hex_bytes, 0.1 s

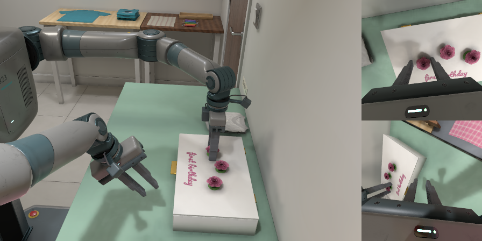R -66 612 620, 48 85 23, -82 53 -24, 29. L 129 640 827, 0 100 0, -4 0 -100, 60. Base. Camera 723, 2 54 84, 100 -4 0

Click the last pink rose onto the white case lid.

800800800800800800C67800800800800800800872800800800
